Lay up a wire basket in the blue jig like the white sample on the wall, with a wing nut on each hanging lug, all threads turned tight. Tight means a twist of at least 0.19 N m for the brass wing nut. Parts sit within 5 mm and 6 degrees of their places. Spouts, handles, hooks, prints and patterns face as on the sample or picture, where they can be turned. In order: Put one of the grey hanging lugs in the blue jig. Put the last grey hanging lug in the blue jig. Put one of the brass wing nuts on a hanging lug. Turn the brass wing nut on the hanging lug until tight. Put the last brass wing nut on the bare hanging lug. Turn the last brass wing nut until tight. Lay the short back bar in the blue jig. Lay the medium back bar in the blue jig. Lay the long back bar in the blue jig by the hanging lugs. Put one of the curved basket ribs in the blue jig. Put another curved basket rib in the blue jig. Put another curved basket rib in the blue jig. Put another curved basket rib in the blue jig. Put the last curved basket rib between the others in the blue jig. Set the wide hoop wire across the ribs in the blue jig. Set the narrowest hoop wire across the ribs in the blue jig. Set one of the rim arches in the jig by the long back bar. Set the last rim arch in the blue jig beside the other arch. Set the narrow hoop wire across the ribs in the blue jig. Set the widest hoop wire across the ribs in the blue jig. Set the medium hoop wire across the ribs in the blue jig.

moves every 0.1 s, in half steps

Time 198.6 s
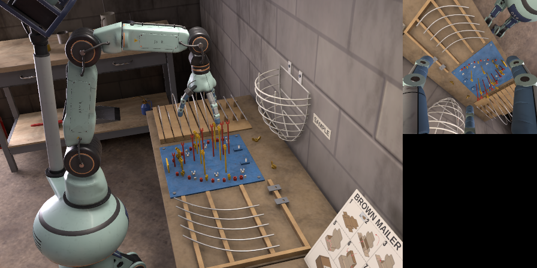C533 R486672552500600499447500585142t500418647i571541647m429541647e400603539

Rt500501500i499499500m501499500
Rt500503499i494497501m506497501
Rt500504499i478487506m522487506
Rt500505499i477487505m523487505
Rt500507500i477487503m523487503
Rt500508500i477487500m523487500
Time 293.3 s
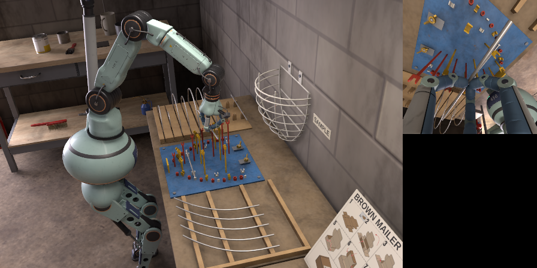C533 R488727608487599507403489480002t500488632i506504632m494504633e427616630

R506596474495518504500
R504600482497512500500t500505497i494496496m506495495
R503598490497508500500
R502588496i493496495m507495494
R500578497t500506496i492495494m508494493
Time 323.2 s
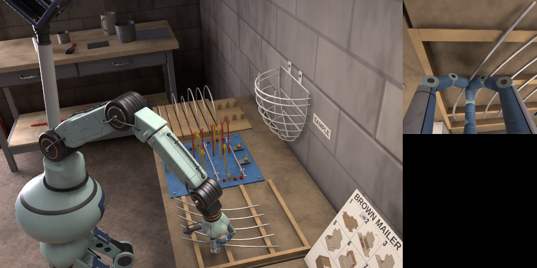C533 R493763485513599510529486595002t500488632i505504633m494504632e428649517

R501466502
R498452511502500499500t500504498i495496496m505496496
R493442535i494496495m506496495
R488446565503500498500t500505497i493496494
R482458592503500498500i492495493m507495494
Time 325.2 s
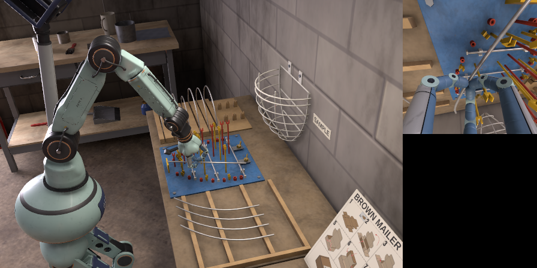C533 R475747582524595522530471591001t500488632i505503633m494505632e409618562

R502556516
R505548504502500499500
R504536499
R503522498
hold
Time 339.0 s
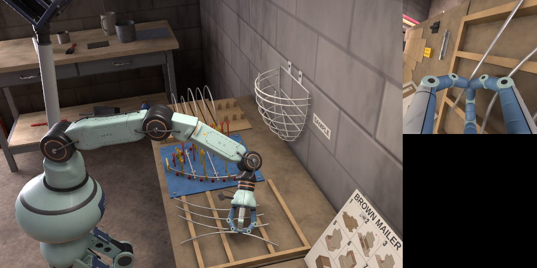C533 R511761494480571432511570570001t500488632i506505633m494505632e447676546

R500510507551508485500
R501510504559508482500
R501510504563506481500
R500510503562504480500
R501506502556504482500
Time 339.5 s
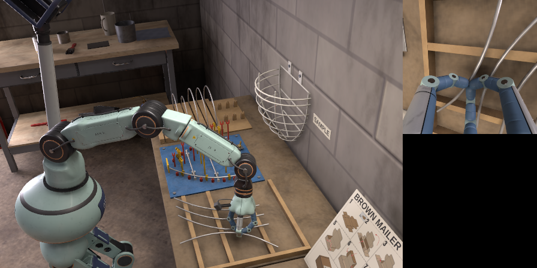C533 R511765497491597478524524594002t500489632i506505633m494505632e442666533

R502486499535502487500
R501466502
R498450514
R492442530501496502500
R487436557501490502500
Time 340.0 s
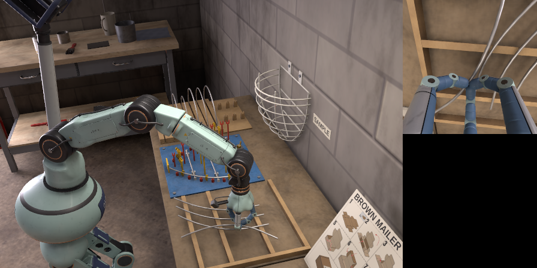C533 R510755500496600493524508597002t500489632i505505633m494505632e438657531

R481436583500486500500
R478440600500486500500
R476446604500486503500
R477448605500484503500
R476452604498484501500
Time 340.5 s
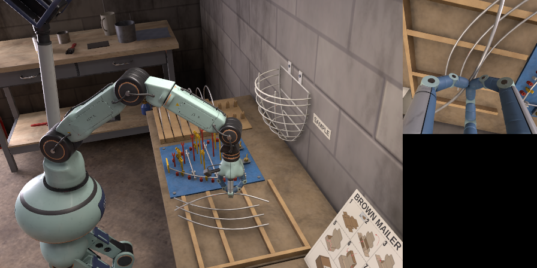C533 R505740526497600492511508599002t500489632i505505633m494505632e430639545

R474454608500482500500
R475458605501484502500
R476462606500484503500
R476462611500482503500
R476464611500484503500
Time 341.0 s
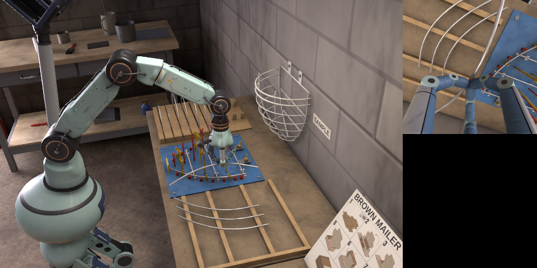C533 R498728556498600490494509599002t500489632i505505633m494505632e421628559

R474468608500484503500
R474472610501482502500
R474474610501482502500
R475476612498484501500
R475480612498484501500
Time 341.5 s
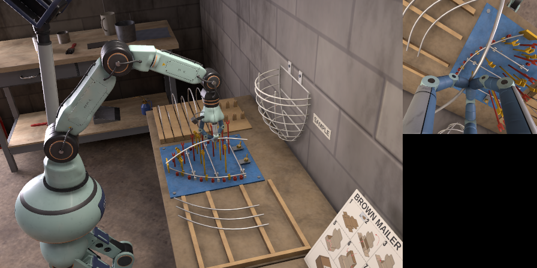C533 R492721586499599489479511597002t500489632i505505633m494505632e416625571

R474484615500482503500
R473488613500482503500
R474496610501484502500
R473502613501482502500
R475514612498482501500
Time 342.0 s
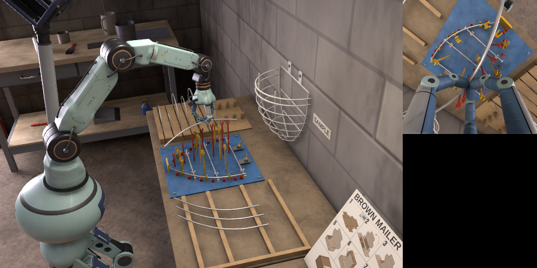C533 R485718617500599488463511592002t500489632i505505633m494505632e414628584

R474526610498484501500
R474542608501484502500
R476558594501486502500
R481580576498488501500
R488594555500490500500
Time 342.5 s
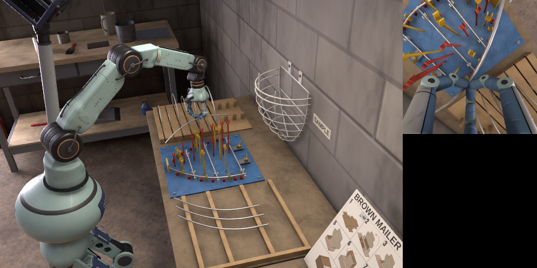C533 R478732644500599486450512586002t500489632i505505633m494505632e417640600

R493598532
R497588512
R501574502
R506558501
R506544501
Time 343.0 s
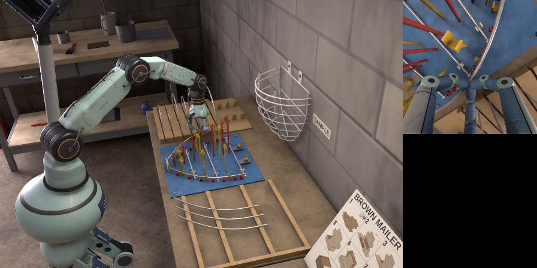C533 R478754648500599487448512585002t500489632i505505633m494505632e421651606

R503532500
R500514500
R500502500
hold
hold
hold
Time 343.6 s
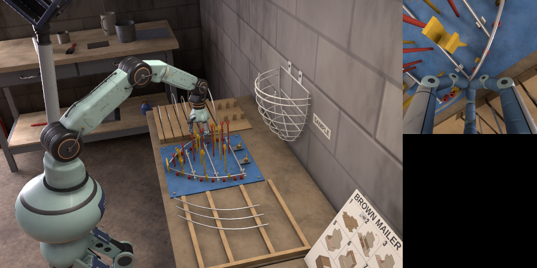C533 R479759648501599487448511585002t500489632i505505633m494505632e422654606

R499502496505500506500
R500506490510500510500
R501516492507500507500
R500524497
R498526504501502502500
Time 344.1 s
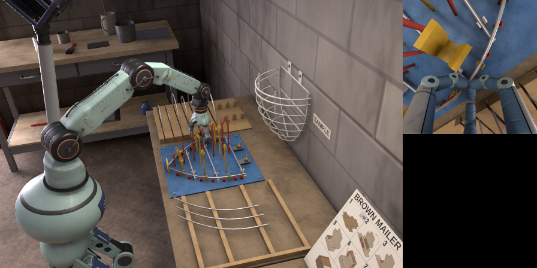C533 R478762647496600492448505585002t500489632i505505633m494505632e424655605

R496526505502502499500
R497520502
R496516501
hold
R499504498
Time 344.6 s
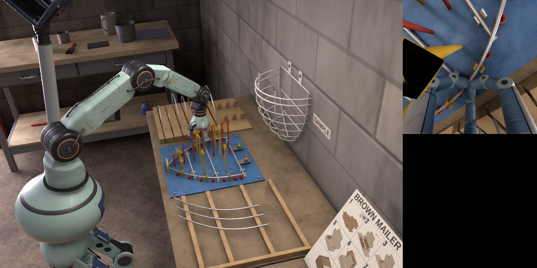C533 R478767648496600492448505585002t500489632i505505633m494505632e425657606

hold
hold
Rt500506497i492494494m507495494
Rt500502499i497498498m503498498
Rt500499500i501500500m499500500
Rt500497500i503502500m497502500
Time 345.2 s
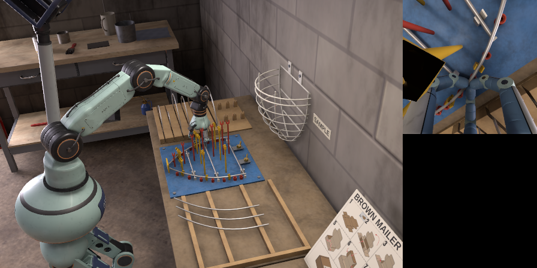C533 R477767648496600492448505585003t500488632i506506633m494505633e425657606

Rt500495500i504502500m496502500
Rt500497500i506503499m495503499
Rt500499500m496502500
Ri503501500m497501500
Ri501499500
